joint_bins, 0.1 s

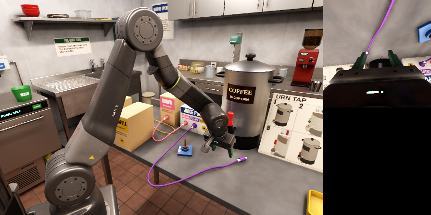R joints -9 40 89 22 26 -37, 624 68 921, 41 23 -88, -49 87 0, 65. Torso joints 461. Camera 182 -461 1396, 29 88 -38, 94 -33 -4

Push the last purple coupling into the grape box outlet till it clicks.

135 132 118 133 131 122 151 128
